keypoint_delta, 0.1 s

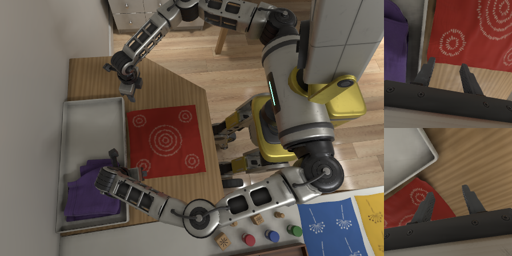R -178 806 425, 0 100 0, 17 0 99, 55. L -143 832 86, 22 96 16, 96 -24 13, 50. Base. Camera 1688, 8 94 32, 100 -8 0

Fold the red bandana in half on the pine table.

R506496499495501505504501494 L508488502494504497493501496 B500500500
